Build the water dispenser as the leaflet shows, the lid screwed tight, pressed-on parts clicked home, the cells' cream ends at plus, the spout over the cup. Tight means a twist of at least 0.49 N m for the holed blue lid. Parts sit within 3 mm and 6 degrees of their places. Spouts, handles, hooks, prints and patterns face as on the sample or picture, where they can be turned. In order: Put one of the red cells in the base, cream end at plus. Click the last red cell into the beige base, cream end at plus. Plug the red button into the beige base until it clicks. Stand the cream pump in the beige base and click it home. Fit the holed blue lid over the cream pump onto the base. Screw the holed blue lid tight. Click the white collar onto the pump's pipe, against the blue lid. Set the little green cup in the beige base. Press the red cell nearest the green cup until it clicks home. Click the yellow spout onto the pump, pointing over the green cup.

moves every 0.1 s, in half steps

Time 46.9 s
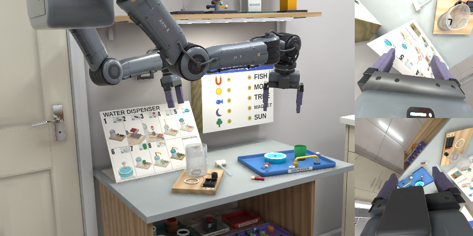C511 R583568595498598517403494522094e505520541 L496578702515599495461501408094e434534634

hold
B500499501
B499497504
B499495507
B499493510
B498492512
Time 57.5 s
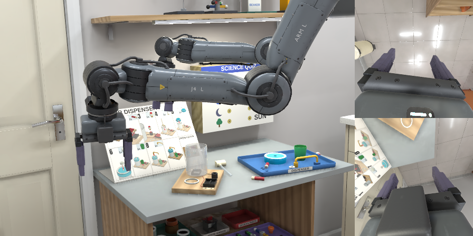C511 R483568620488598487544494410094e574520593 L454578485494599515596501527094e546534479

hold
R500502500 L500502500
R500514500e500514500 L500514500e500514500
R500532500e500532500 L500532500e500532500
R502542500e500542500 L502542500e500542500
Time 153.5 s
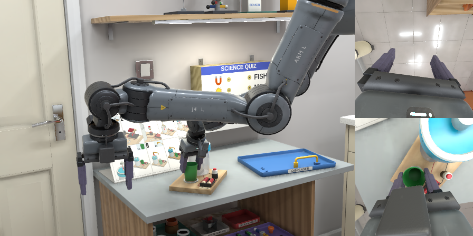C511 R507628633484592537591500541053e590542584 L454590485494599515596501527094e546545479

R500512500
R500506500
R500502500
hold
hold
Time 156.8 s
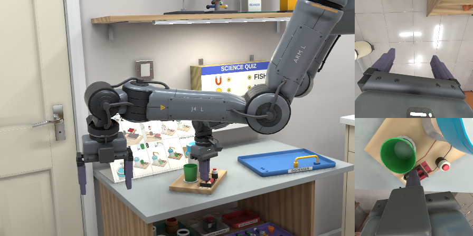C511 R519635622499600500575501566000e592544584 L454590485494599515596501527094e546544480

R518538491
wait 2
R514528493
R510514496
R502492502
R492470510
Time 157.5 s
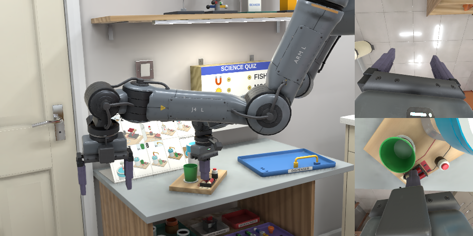C511 R520633622500600500575500566000e592544585 L454590485494599515596501527094e546545479

R483460515
R485470513
R496488506
hold
hold
R500500500
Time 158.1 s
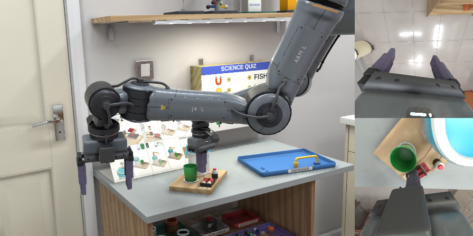C511 R517628625500600500575501566000e591543586 L454590485494599515596501527094e546545479

R502498500
R504494502
R510488504502496502530
R527482513504490506500
R547476524506484510500
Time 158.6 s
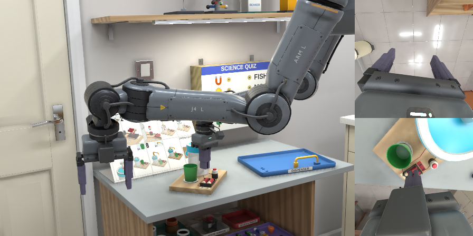C511 R522624627496600502572502569011e596546585 L454590485494599515596501527094e546545479

R568474535507476512500
R584472542509470512500
R598476549514468511500
R604482553516466509500
R608486553516466503500
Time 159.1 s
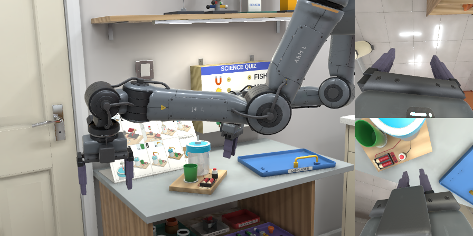C511 R547618640485598510548498588030e622552579 L454590485494599515596501527094e546545479

R608488553514466499500
R610490553512466495500
R610492551510468492500
R612494551507468488500
R612496549503466484500
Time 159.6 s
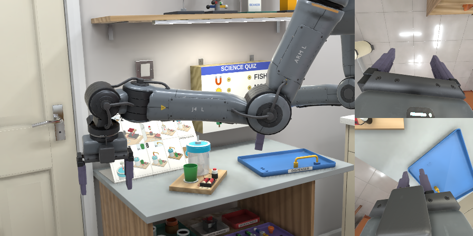C511 R578615654488598514517488598030e635551572 L454590485494599515596501527094e546545480

R612496549501466484500
R610498549497466486500
R608502545491466486500
R602506543489468487500
R588508536488474491500
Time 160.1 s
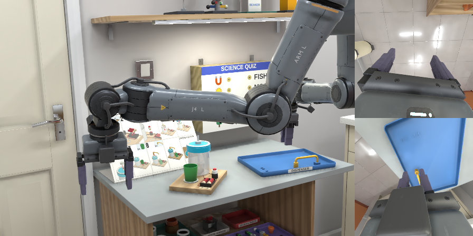C511 R608616667497600505483494598030e631552576 L454590485494599515596501527094e546545479

R571510527488478493500
R545510518492486496500
R526508511496492496500
R510504504498496498500
hold
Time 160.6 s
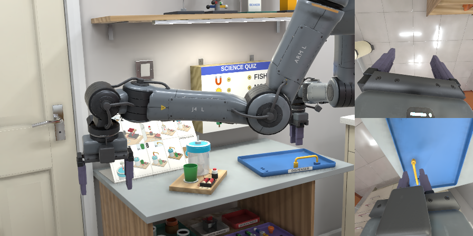C511 R617617670499600500473500596030e630552583 L454590485494599515596501527094e546545479

R500500500
R500500500
R500502500
R500510500
R500522498
R500538498
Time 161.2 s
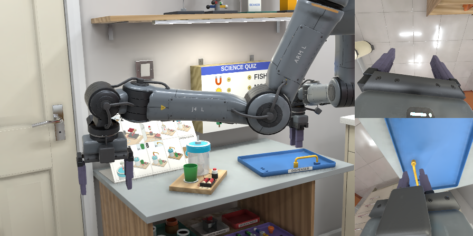C511 R617621670499600500473500596030e631552583 L454590485494599515596501527094e546545479

R500548498500500498500
R500550498
R500548500
R500544500
R500536500502500500470
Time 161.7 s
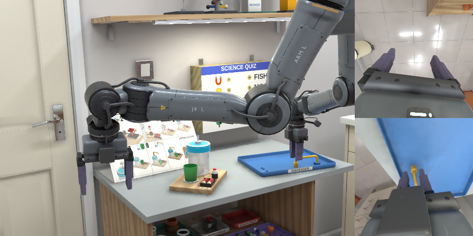C511 R617634670500600500473500596030e636552587 L454590485494599515596501527094e546545479

R498522500
R500512500
Re492502500
hold
hold
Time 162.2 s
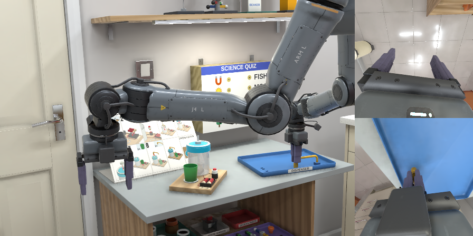C511 R617637670500600500473500596008e636552587 L454590485494599515596501527094e546545479

R500500500500500500500
hold
hold
R498490500
R496478500500504500500
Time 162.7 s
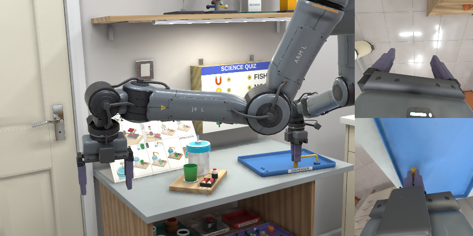C511 R617635670500600500474500596008e636552587 L454590485494599515596501527094e546545479

R482460499504514502500
R462446496508526504500
R436440493512542507500
R414442492514556509500
R402446489511564513500
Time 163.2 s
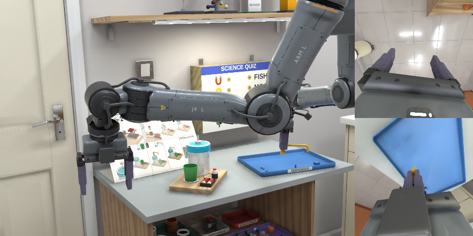C511 R600620668496599511512490599008e633552579 L454590485494599515596501527094e546545479

R396450489509566516500
R392452487505566520500
R392454487501564520500
R390456487497564520500
R390456487493566520500
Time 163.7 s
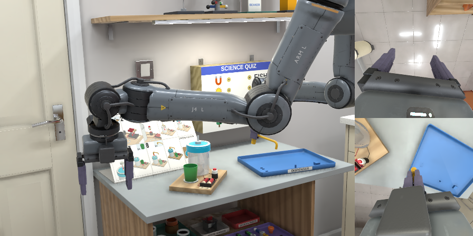C511 R570607665487598518570496571008e628552579 L454590485494599515596501527094e546545479

R391458483489566516500
R391460483485564513500
R393462483482564509500
R393462481480566505500
R393464481480566499500
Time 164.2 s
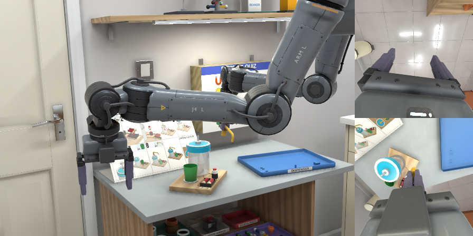C511 R540596659488599511598510515008e614550596 L454590485494599515596501527094e546545479

R395468481480564495500
R401474483482562491500
R415482484484556489500
R441492487490540492500
R464498492494522494500
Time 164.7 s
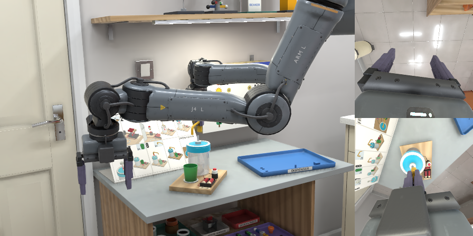C511 R517591655500600500594500466008e589538609 L454590485494599515596502527094e546545479

R486502495496510498500
hold
hold
R500500500
hold
R500504500
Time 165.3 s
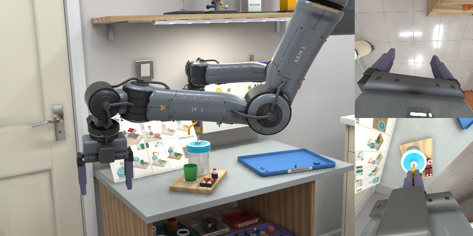C511 R516591655500600499593500463008e586536609 L454590485494599515596501527094e546545479

R500508500502498500500
R500512498
R500516496
R500518498
R500516500
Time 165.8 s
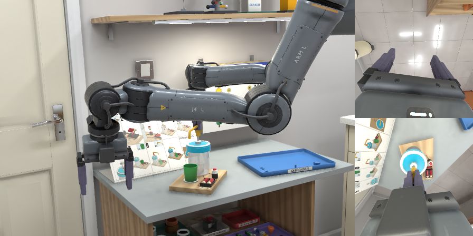C511 R516595654500600500593500464008e585536607 L454590485494599515596501527094e546545479

R500510500
R500506500
hold
hold
hold
R500504500
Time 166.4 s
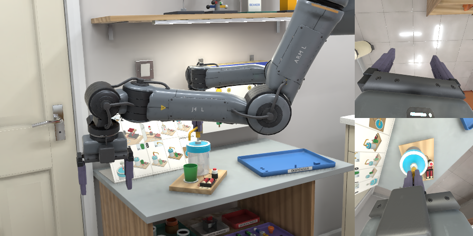C511 R516596655500600500593500464008e585536606 L454590485494599515596501527094e546545479

R500510500
R504516498
R506522496
R510530492
R515540489
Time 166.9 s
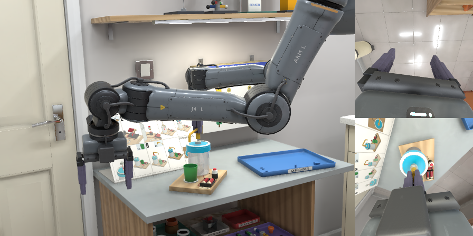C511 R516598655500600500593500464008e584536605 L454590485494599515596501527094e546544480

R515542489
hold
R504504494
hold
hold
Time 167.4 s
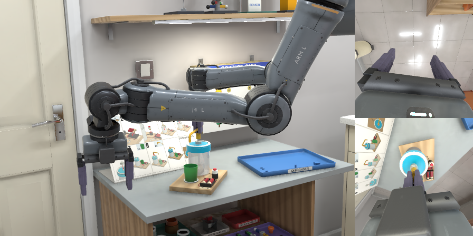C511 R516598654500600500593500464008e585537605 L454590485494599515596501527094e546545479

R500504496
hold
R502508496
R506516492
R508526490
R513534489
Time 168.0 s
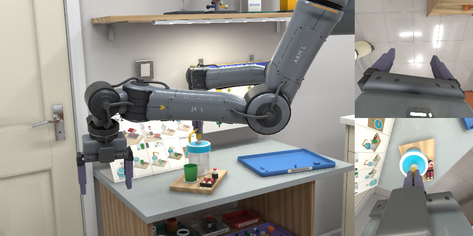C511 R516598654500600500593500464008e585536605 L454590485494599515596501527094e546545479

R513538487
hold
hold
R515540487
R515542487
R502504494
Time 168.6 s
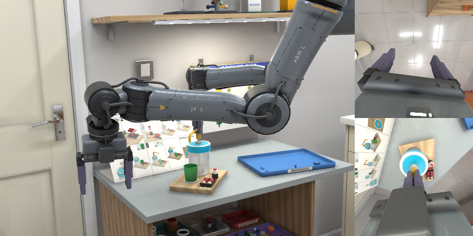C511 R516598654500600501593500464008e585537604 L454590486494599516596501527094e546545480

hold
hold
hold
L500502498
R502506494
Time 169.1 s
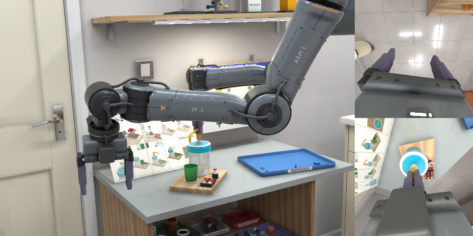C511 R516598654500600501593500464008e585537605 L454590485494599515596501527094e546545479

R504512492
R508522490
R511530488
R513536487
hold
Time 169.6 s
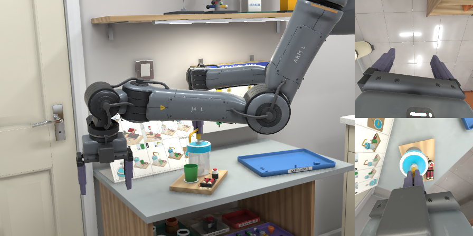C511 R516598654500600501593501464008e585537604 L454590486494599516596501527094e546544480

R513538487
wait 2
R508524490500500500500
R504512492500500500518
R502510494
hold
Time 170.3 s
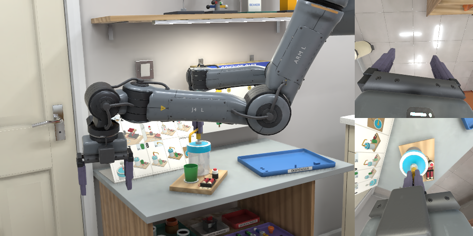C511 R516598654500600501593501464014e585537605 L454590485494599515596501527094e546545479

hold
R508510492
hold
hold
hold
R504506494
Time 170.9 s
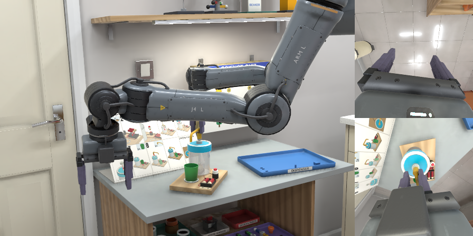C511 R516598654499600501593501464025e585537604 L454590485494599515596501527094e546545479

R502498494500500500500
R504488494 L502500498
R506480496
R504484500
R502494500
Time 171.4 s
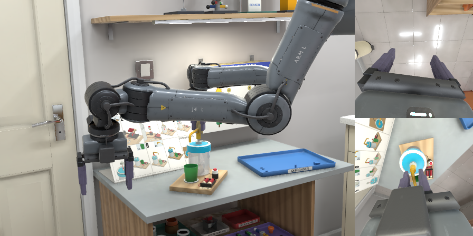C511 R517595653499600502593502464026e587538606 L454590485494599515596501527094e546545479

hold
hold
hold
hold
R500494500
R502486500500500502500
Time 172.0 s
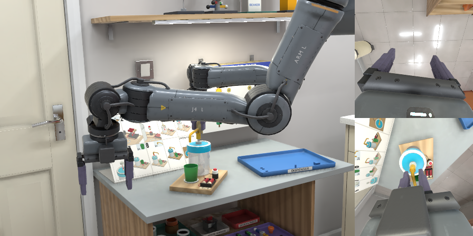C511 R517594653499600501593501464026e587538606 L454590485494599515596501527094e546545479

R510474496502500504500
R523464487506500508540
R537458478509500516540
R552454468513500521540
R562454461515500523540
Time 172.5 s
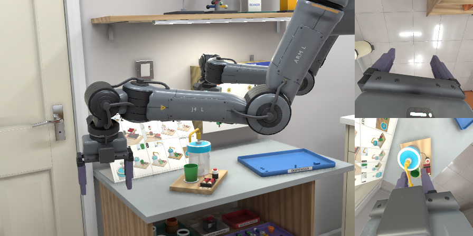C511 R525584648487599509592515464044e604544609 L454590485494599515596501527094e546545480

R566452459515500525540
R552446466511500521535e594514502
R531440479507500514500e563500519
R512442493506500508500
R502450500
